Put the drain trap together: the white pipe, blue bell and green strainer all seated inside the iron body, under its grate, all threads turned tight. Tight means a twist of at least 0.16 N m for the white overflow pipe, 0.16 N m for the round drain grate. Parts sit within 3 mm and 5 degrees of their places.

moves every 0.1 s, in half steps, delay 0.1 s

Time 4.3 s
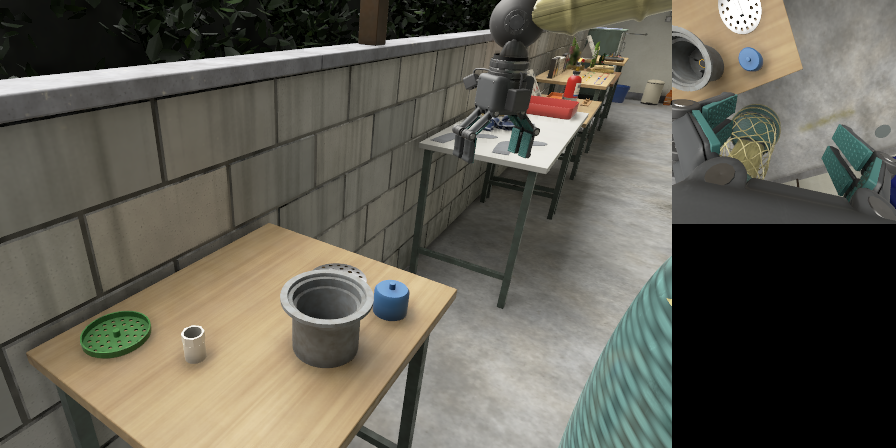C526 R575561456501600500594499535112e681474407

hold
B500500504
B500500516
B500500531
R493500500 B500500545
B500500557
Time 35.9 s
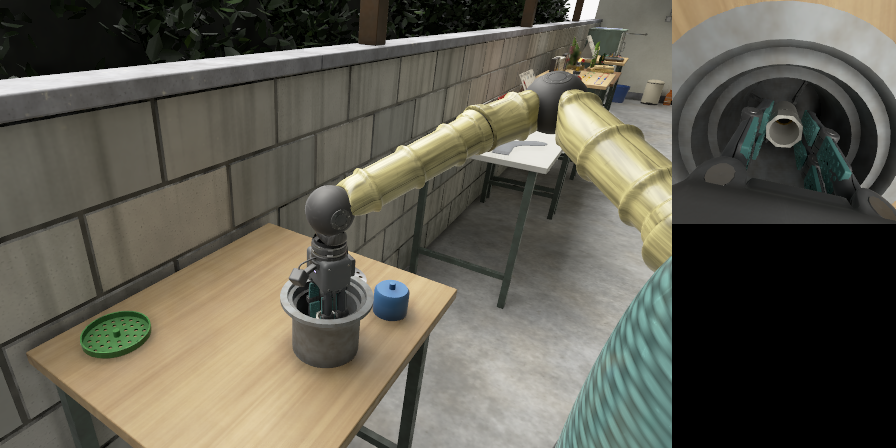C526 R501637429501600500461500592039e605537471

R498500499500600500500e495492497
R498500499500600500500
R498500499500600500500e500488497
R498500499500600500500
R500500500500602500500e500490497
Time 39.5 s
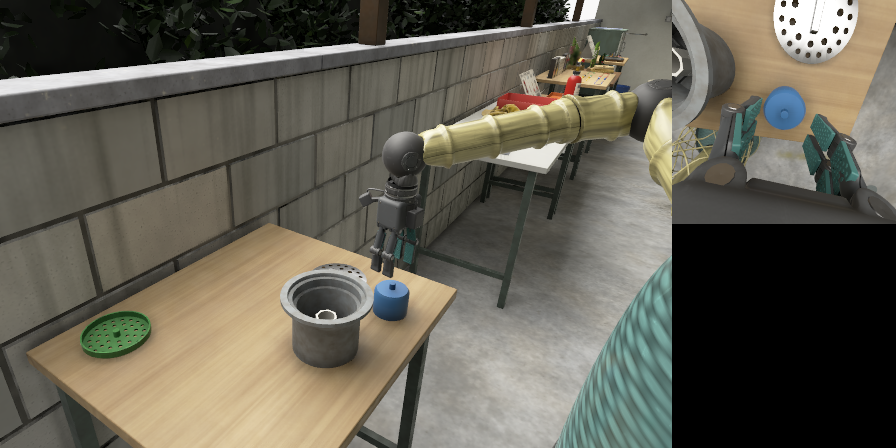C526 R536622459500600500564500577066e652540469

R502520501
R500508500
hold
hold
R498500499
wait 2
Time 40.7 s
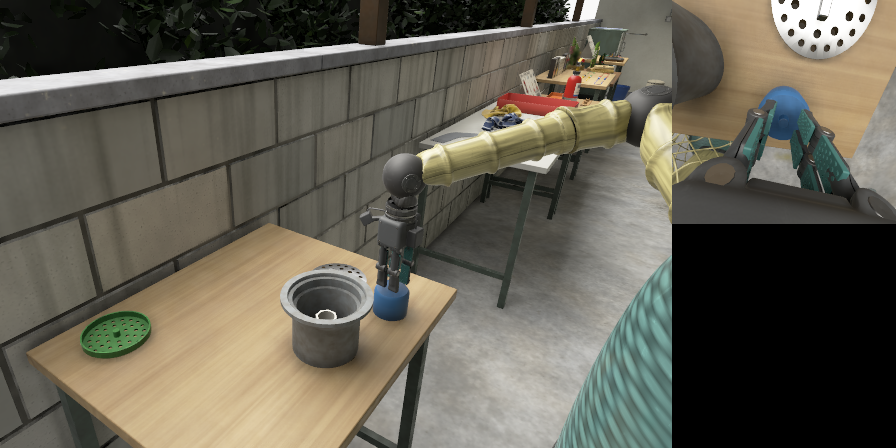C526 R536632458501600500563500577027e652543470

hold
hold
hold
R500476500
R498446499500496500500e511490495
R496416495500486500500e510482493
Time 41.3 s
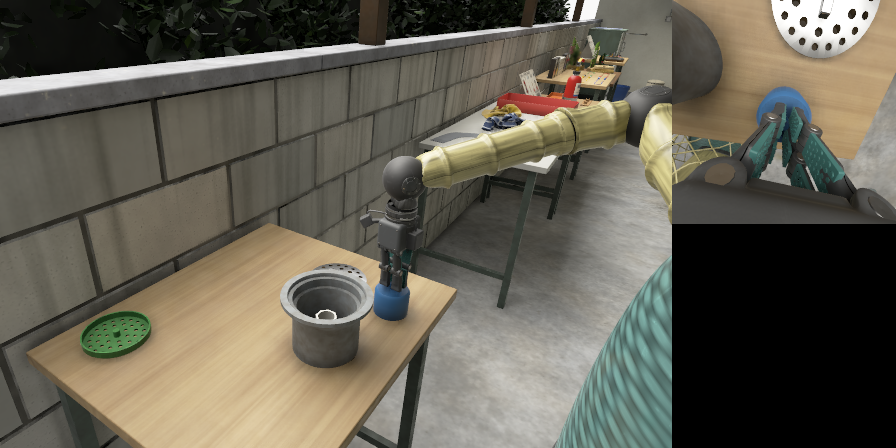C526 R537631458501600500563500577008e652542470

R493402490500476500500e504472491
R480392483500468500500e491462491
R468394472501464498500e472454495
R450408457501462498500e448450497
R433430443498462499500e427450500
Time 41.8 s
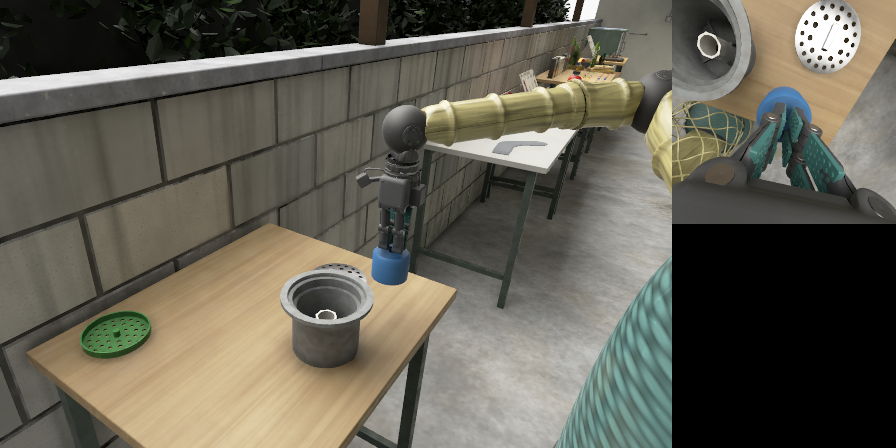C526 R533605455500600500544500590008e651534468

R423458433498464499500e414456500
R419480430500466500500e407464500
R425494437499470502500e412474499
R433500445499474502500e421482498
R445506453499476502500e433490497
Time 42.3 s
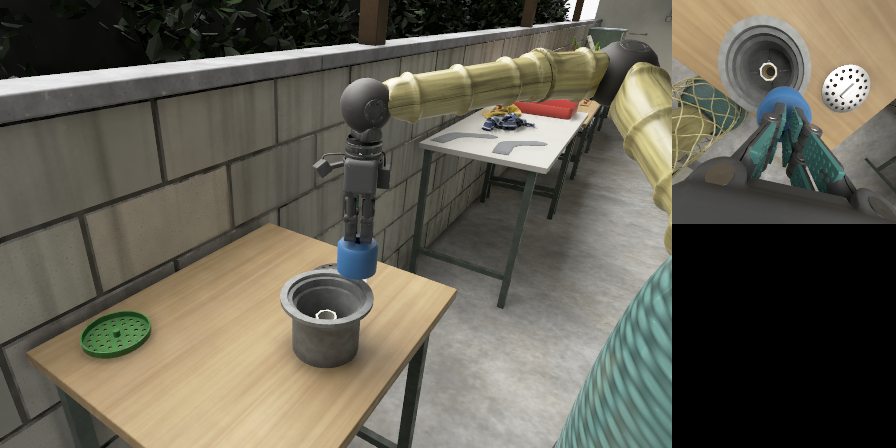C526 R513594438501600500512500599008e628523467

R455512460499480502500e443496497
R466514471e460500498
R478518482
R491514491
R497508498
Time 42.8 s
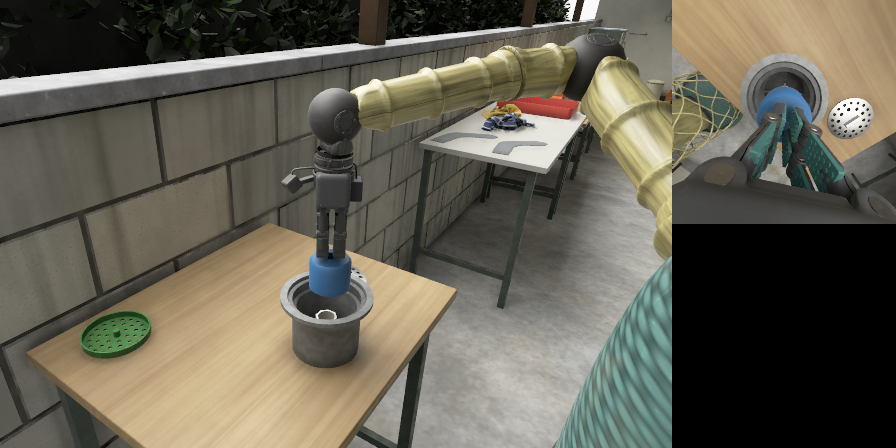C526 R502598429501600500499500600008e614521467

hold
hold
hold
R500526500
R500554500e490522507
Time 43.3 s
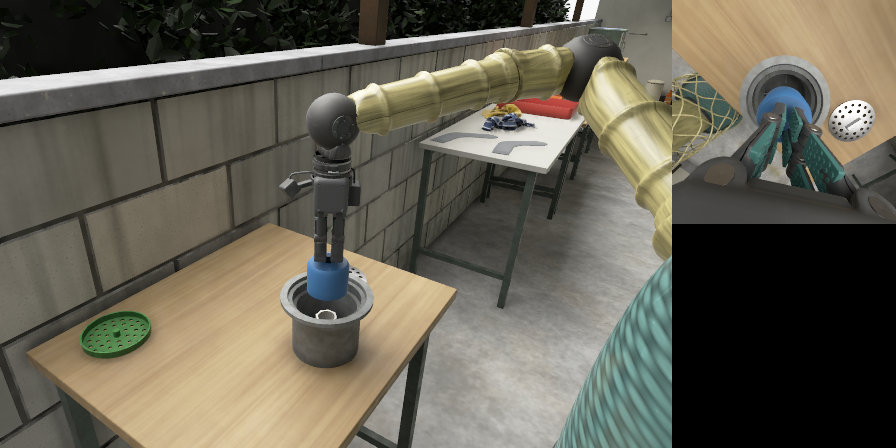C526 R501599428500600500499500600008e613522467

R500574500e485534511
R499582502e485534511
R500576500e486530510
R500564497e487526508
R500550497e488522506
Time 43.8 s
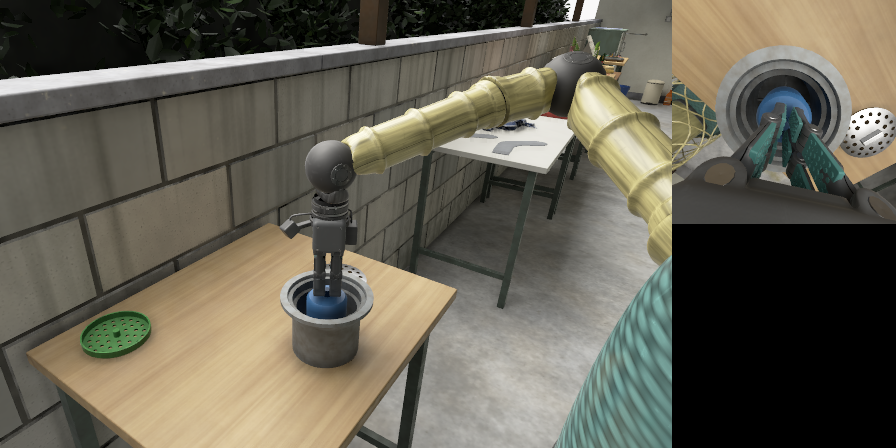C526 R501619429501600500499500600008e609529469

R501538498e492518504
R501524498
R498516499
R498510499
R500506500
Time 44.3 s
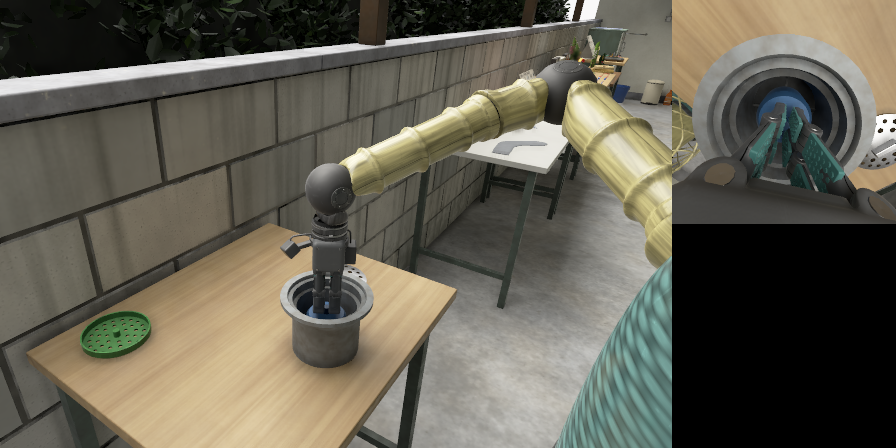C526 R501627428501600500499500600008e607533470

R500506500
hold
hold
R500500500
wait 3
R498500499500500500526
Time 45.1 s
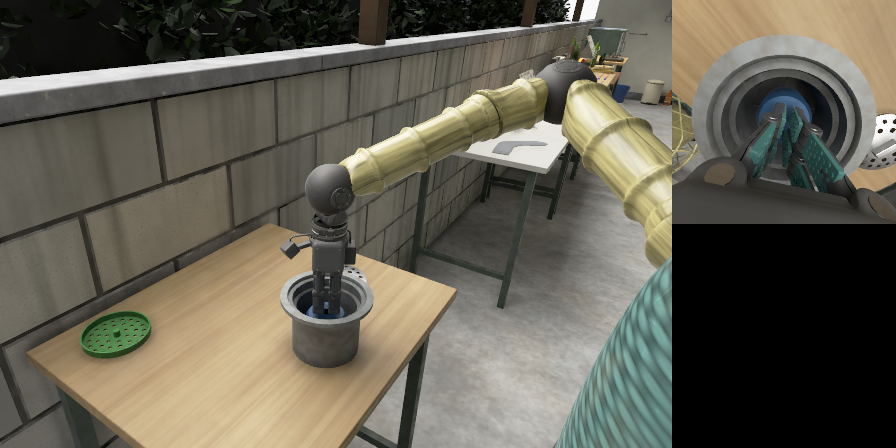C526 R501627429501600500499500600008e607533470

hold
hold
hold
R500490500500500500532
R498468499
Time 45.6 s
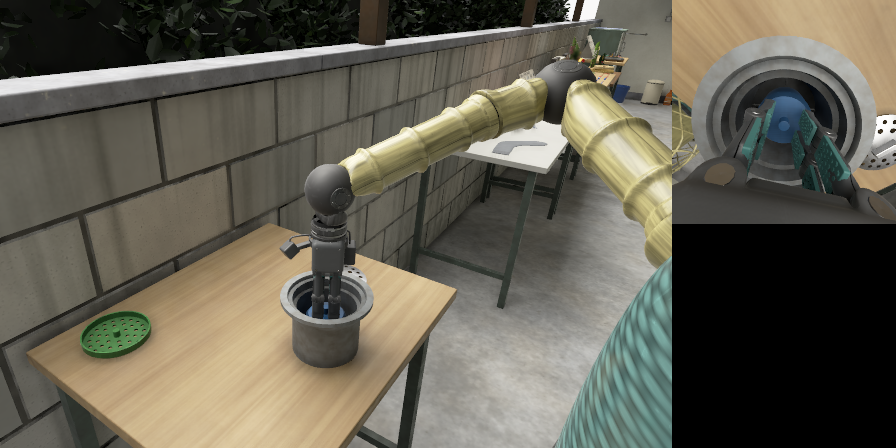C526 R501627429501600500499500600046e607533470

R486444500500496500500e497480493
R460428498501488498500e474474489
R428432498501480498500e444472482
R399458497500478500500e415482479
R382486497500476500500e396498478
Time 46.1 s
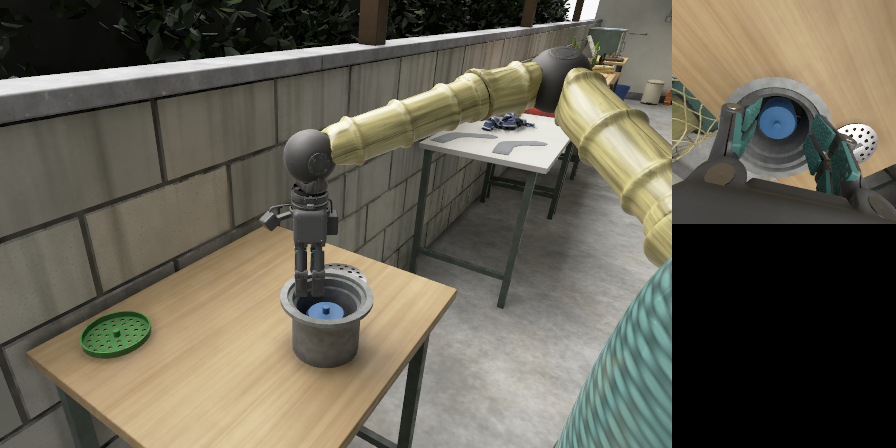C526 R490612428501600500488500599066e602527468

R375510500500476500500e387516476
R376526498502476501500e388528475
R378532499500476503500e390532471
R380532500500476503500e394536466
R380534500500476503500e395542462
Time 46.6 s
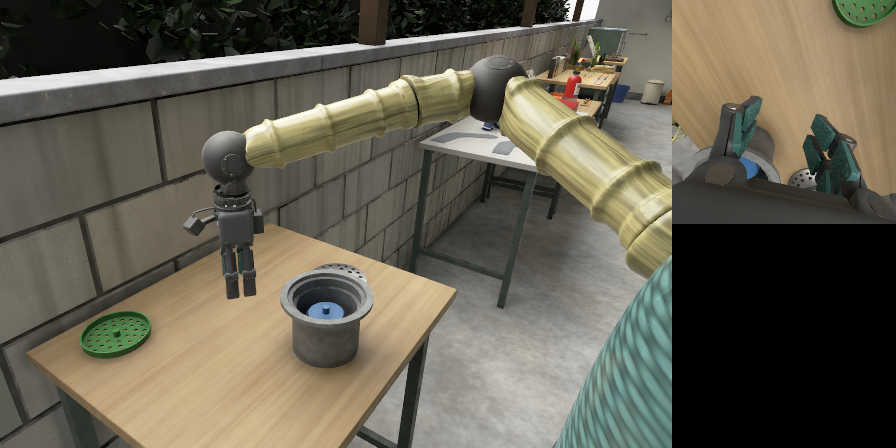C526 R457616429502600499466501594066e572531460

R381536499502478501500e396544456
R378534499502478501500e397546449
R378536499502476504500e398550443
R382538500502476504500e402554438
R391538501500478503500
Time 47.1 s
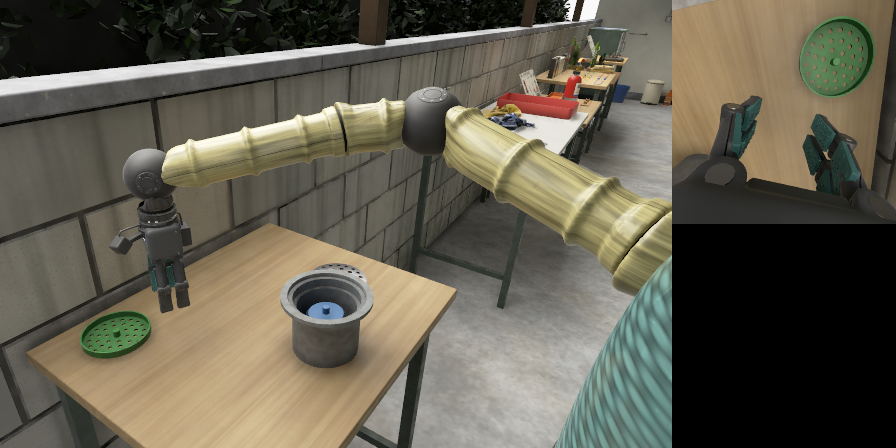C526 R424625428502600499446501584066e543544447

R402536499500480503500
R415536499503484502500
R431536500503486502500
R447538502503488502500
R466536503
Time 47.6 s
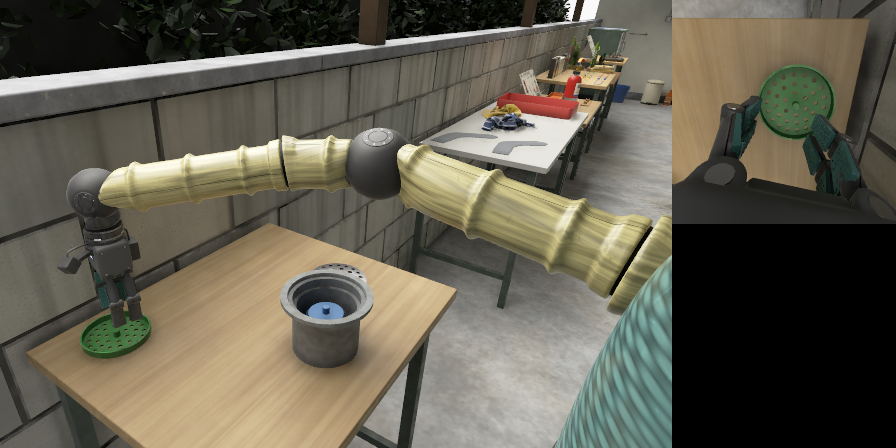C526 R401634428502600499433502574066e520557428

R482530502e486528482
R494518501
R500510503
hold
hold
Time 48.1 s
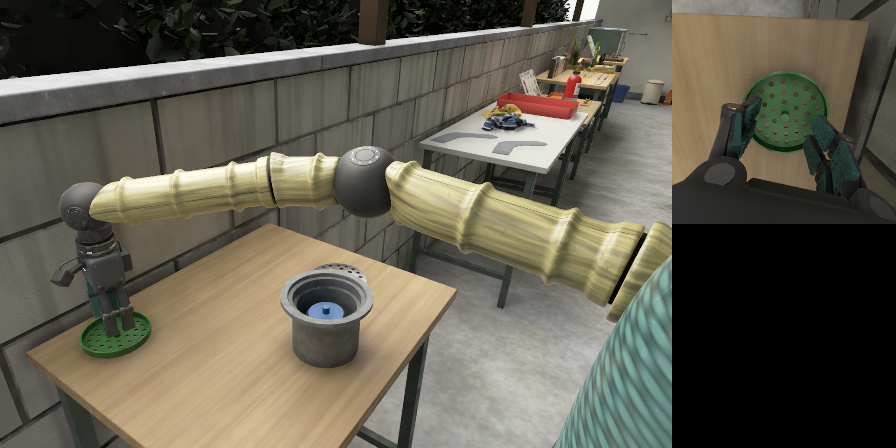C526 R397640428501600500432501573066e515563423

hold
R500500500
hold
hold
R502500501
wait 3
R498516499500500500464
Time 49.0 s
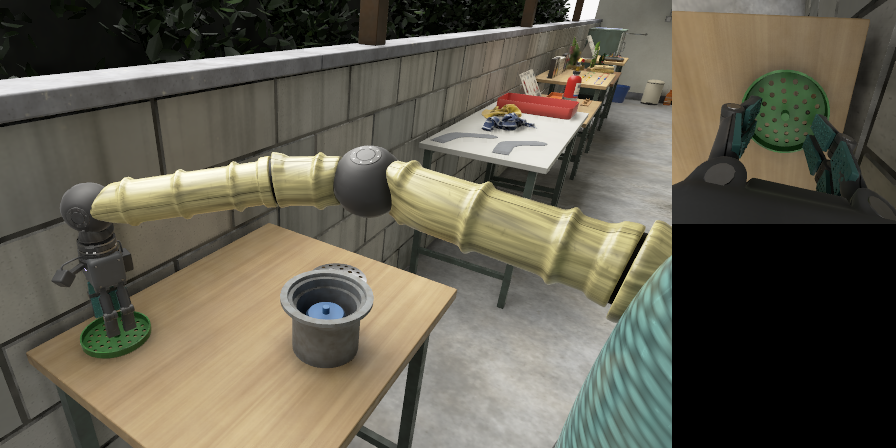C526 R398640429501600500432500573066e516563423

R498534499
R500536500
R500524500500500500462
R500512500
hold
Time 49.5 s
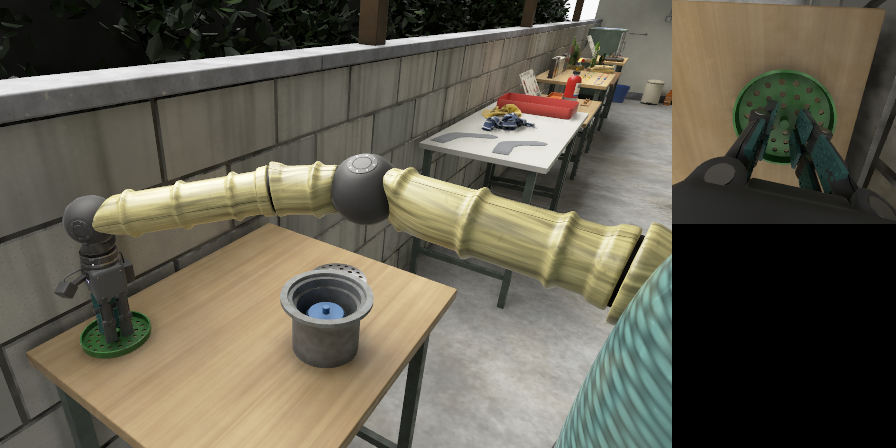C526 R397646429501600500432500573018e515567422

hold
hold
R503476500
R506448499500498500500e512476514
R517420500500494500500
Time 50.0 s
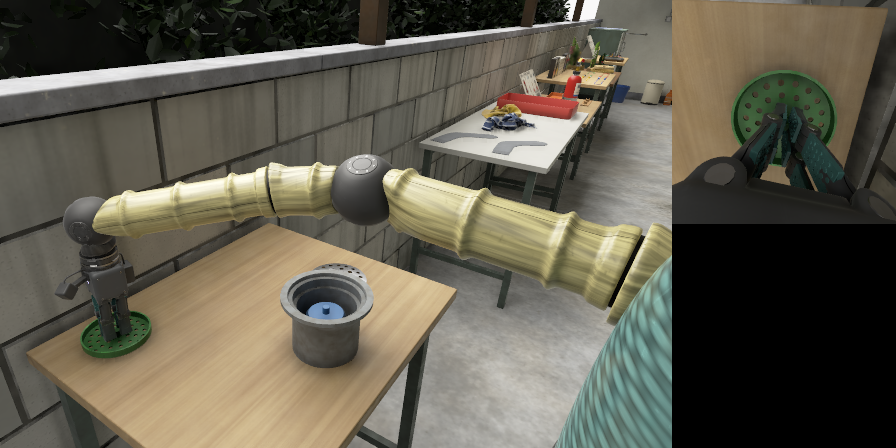C526 R397645429501600500432500573006e515566423

R534410500500490500500
R559408500500486500500
R582420499498484499500e577434572
R598436501498484499500e589446578
R605452501497484498500
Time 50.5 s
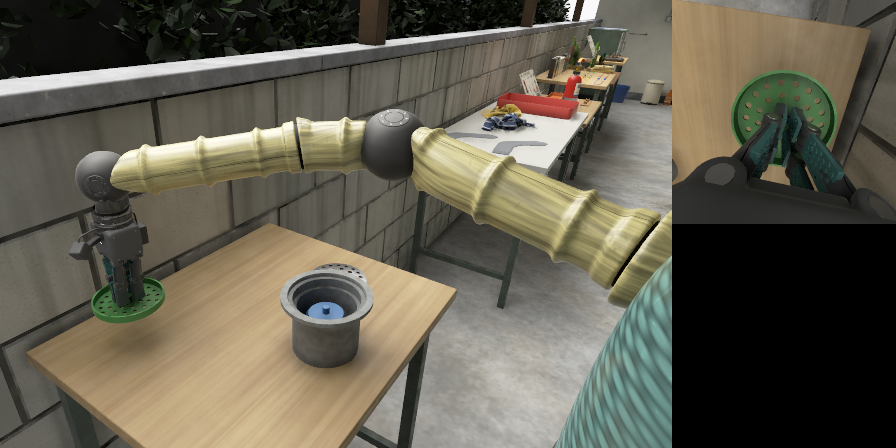C526 R410623429500600501425499566006e528549436

R612466501497484498500
R616476499498484499500e603466566
R618482500498486499500e602474560
R618484500500486497500e599480553
R616484499500484497500e598484548
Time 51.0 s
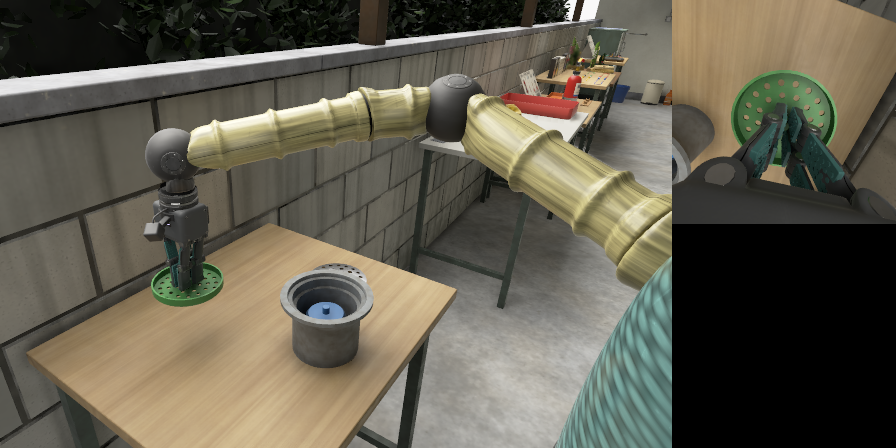C526 R443614429499600501416499554006e561537457

R616484499500484497500e600484542
R618484500500484497500e601486537
R618484500497484498500
R612486501498484499500
R608492500500486497500e594498523
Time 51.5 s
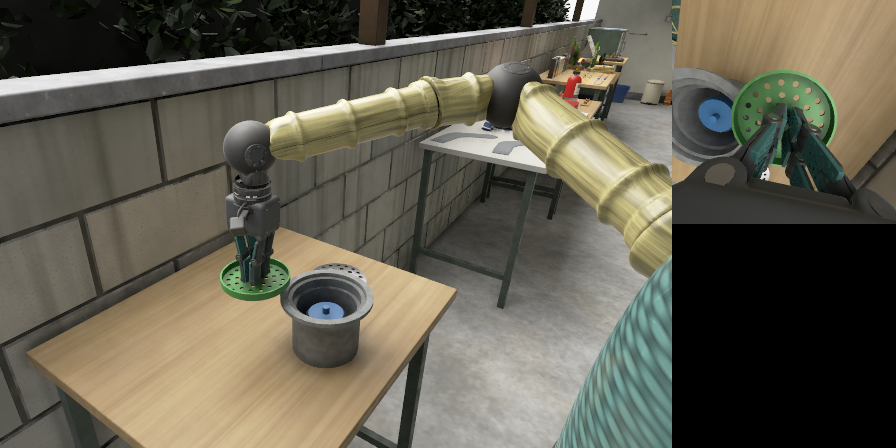C526 R471610429500600500409500542006e584534466

R597496498500488497500e587504520
R586502500500488497500e577508516
R572508499500490497500
R559516500500492497500
R537522499
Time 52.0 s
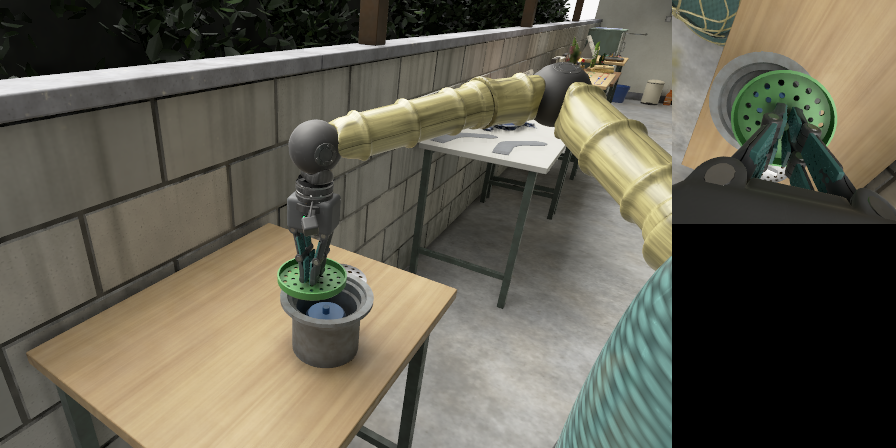C526 R496610429500600500405500531006e607534471

R520526499
R507518500
R503508500
R501502498
hold
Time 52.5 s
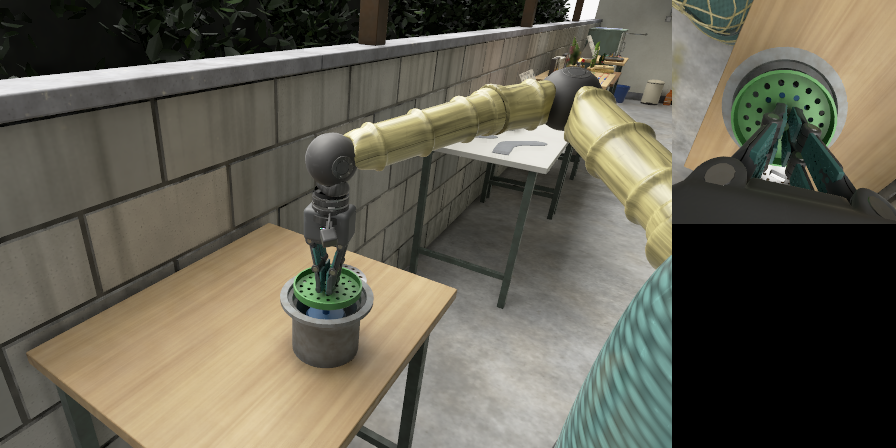C526 R502615429501600500404501529006e611536471

R498500499
hold
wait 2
R498504499
R498508499
R498510499
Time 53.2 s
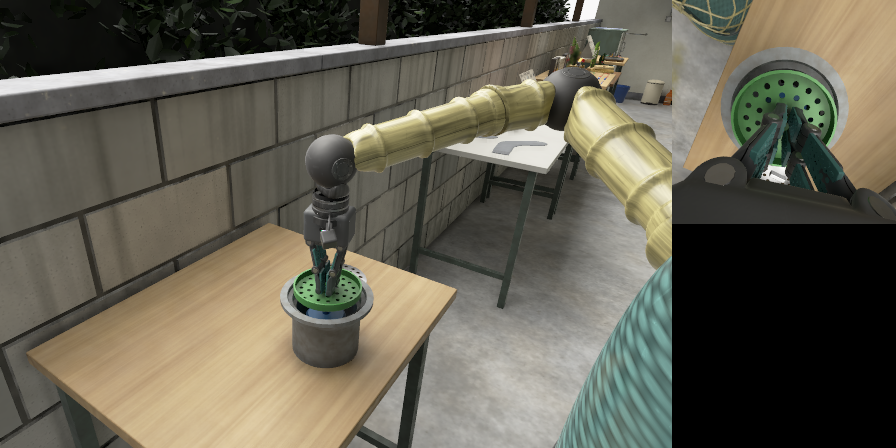C526 R501615429501600500404501529006e611536471

R498510499e498512503
R500510500
R500510500
R500510500
R500510497
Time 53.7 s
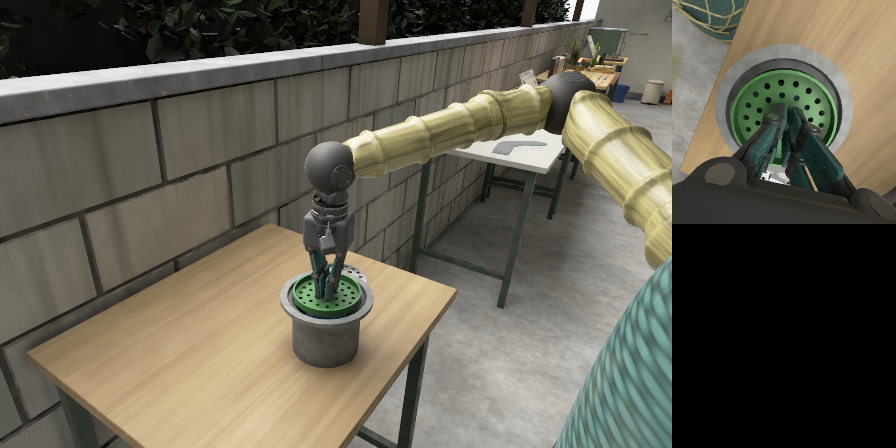C526 R501618429501600500404501529006e610538472

R500510497
R500508500
R500508500
R500510500
R498510499
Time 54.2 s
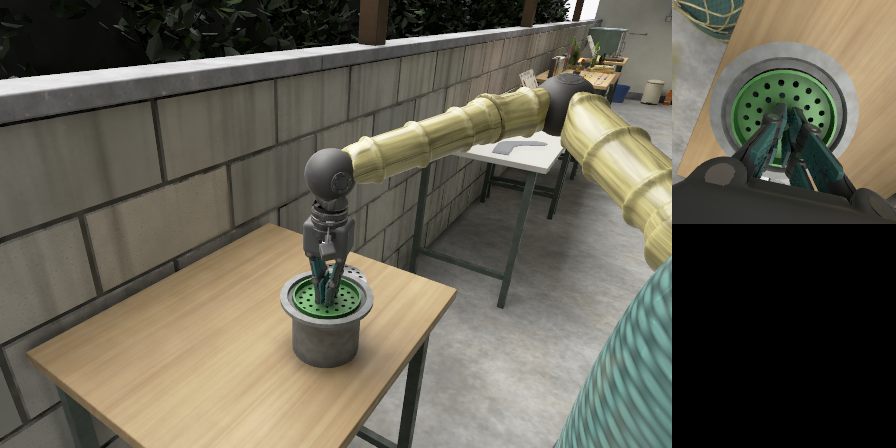C526 R501621429501600500404501529006e610539472

R498508499
R500508500
R501510498
hold
hold
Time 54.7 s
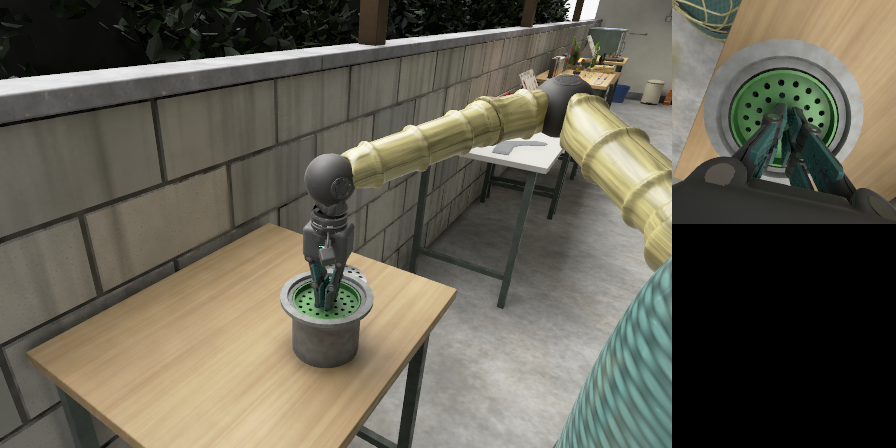C526 R501623429501600500404501529006e609540472

R500500500
hold
hold
hold
R498500499500500500528
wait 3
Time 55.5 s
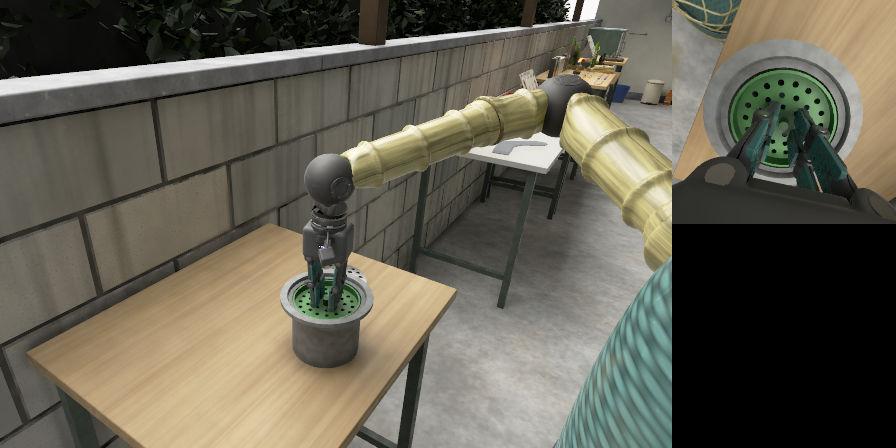C526 R501623429501600500404501529033e609540472

hold
hold
R502490501500500500540
R503470507500500500540
R504454522500492500540
R505448555500468500520e533496502
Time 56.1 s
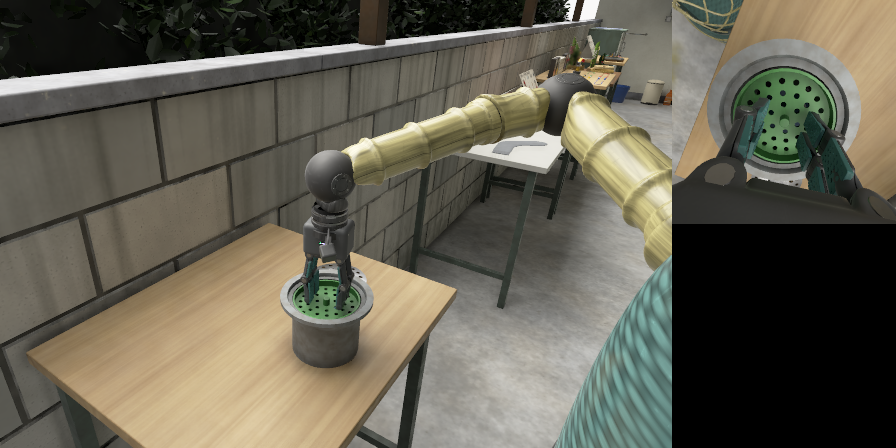C526 R501620430501600500404501529060e610538472

R506458588500448500500e541510505
R508480609500438500500e544520507
R511502616500434500500e537526507
R510516617502432501500e530528506
R509526615502432501500e523530506
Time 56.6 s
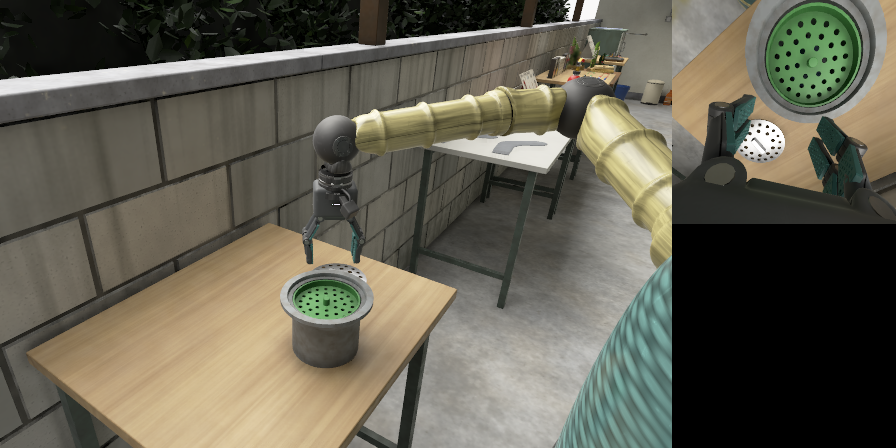C526 R504613456501600499403501477080e622543473

R508536609503434500500e515532506
R508546599503438500500e508532506
R507554581502444501500e504528505
R504558560502452501500e501532506
R502560538502458501500
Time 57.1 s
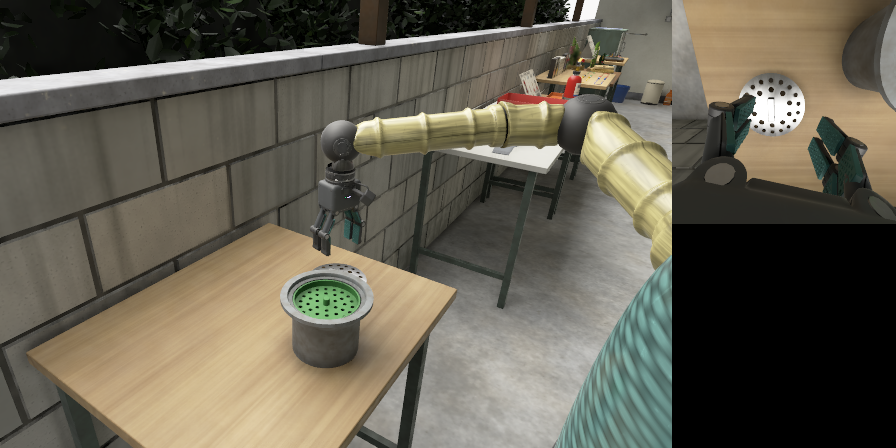C526 R506623480501600499428500431080e624549475

R499556522502468501500
R499546509503484500500
R499532502
R498516499
R500506497
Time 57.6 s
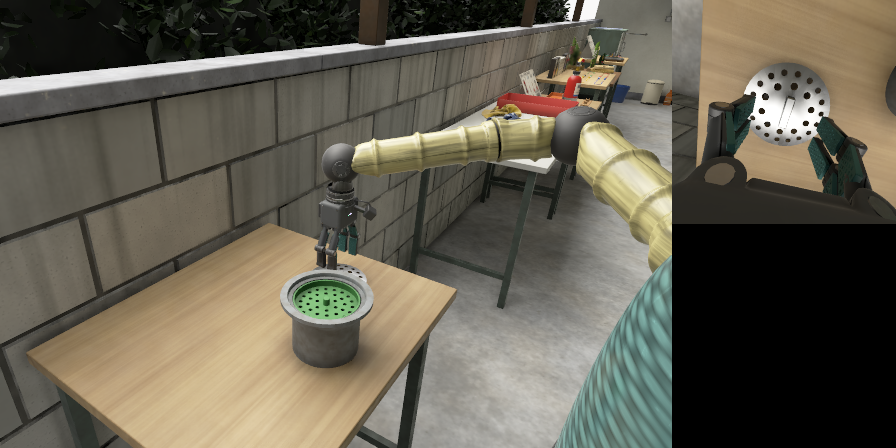C526 R506636487501600500446501416080e623555476

R500502497
hold
hold
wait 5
R502514494500500500460
R503530492500498500460
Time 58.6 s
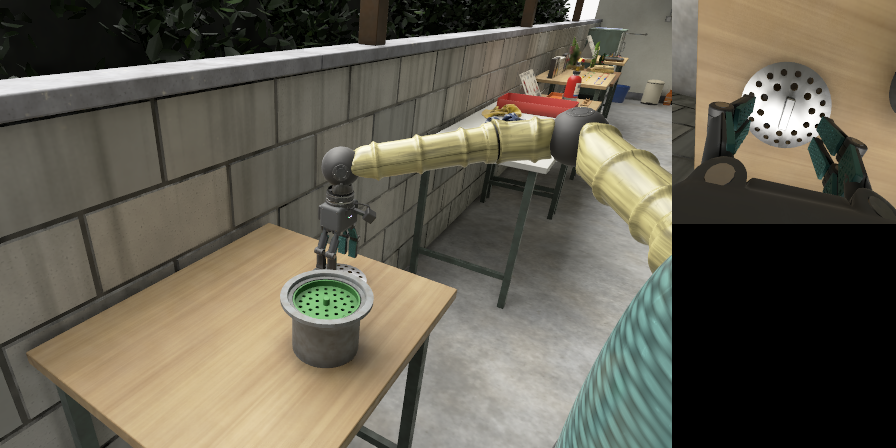C526 R506637487501600500446501416080e623555476

R502532494500498500460e503520502
R501522498500500500460e499516502
R501512498500500500465
hold
hold
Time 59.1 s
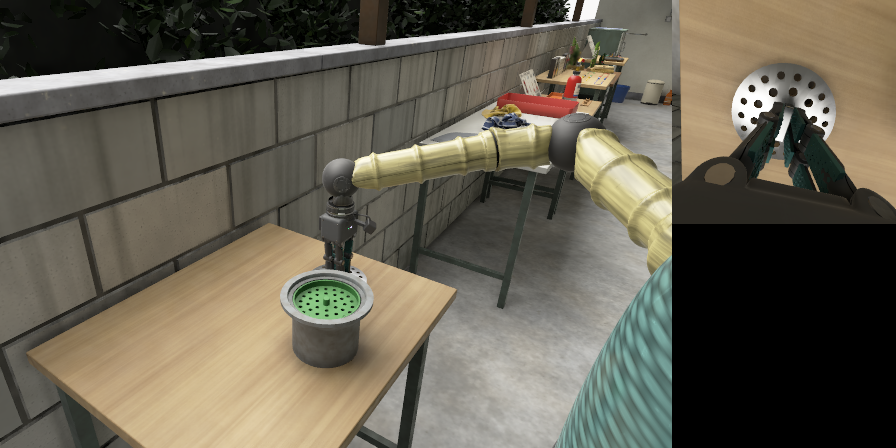C526 R507644486501600500446501416013e623558476

R500476497
R500448497
R499418494e512472496
R499398487e511466495
R498392472e509460494
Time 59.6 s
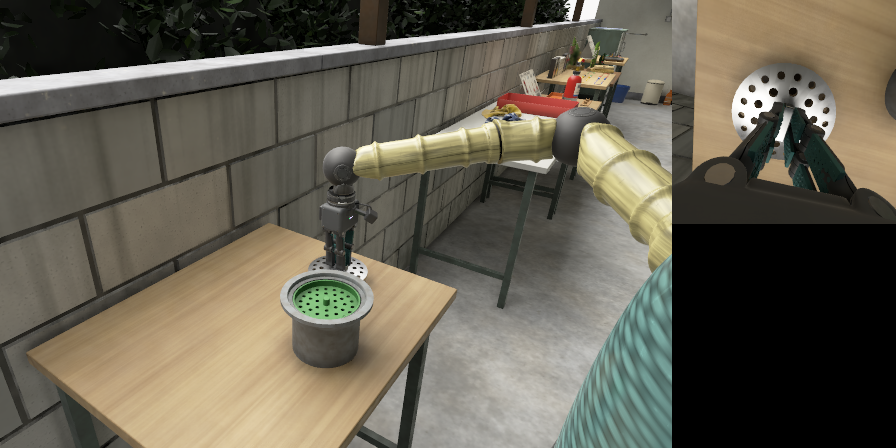C526 R507634485501600500447500415013e624554475

R495396455e505460493
R493410431
R491428413
R490452397
R488472389e481482496
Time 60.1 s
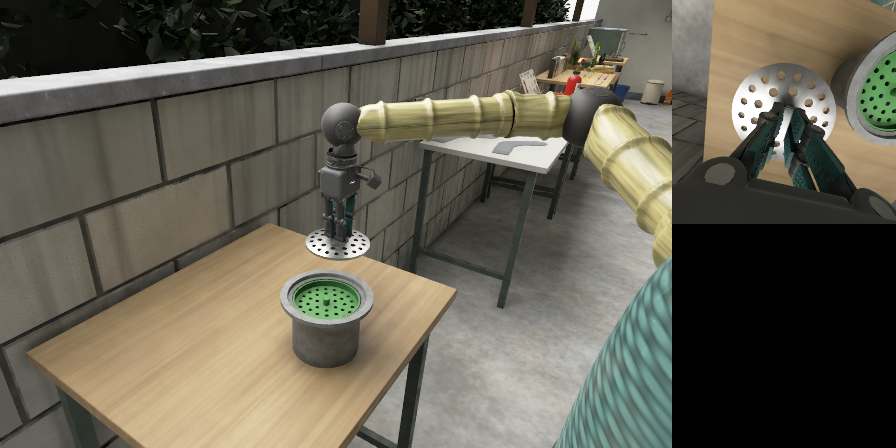C526 R506610471501600501446501416013e625544474

R487490390e477490498
R488498396e474490499
R491502403
R493504414
R492508428
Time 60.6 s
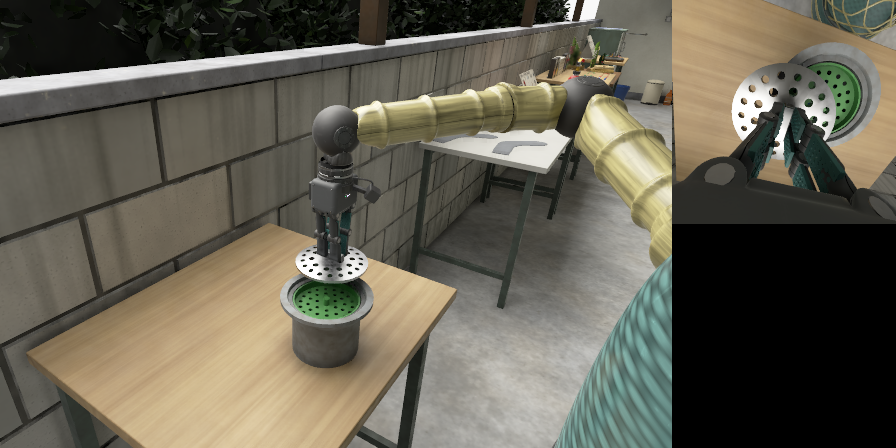C526 R503607443501600501447501416013e618539473

R494510442e476502500
R496514458e482508502
R498516472
R498510486
R499504494
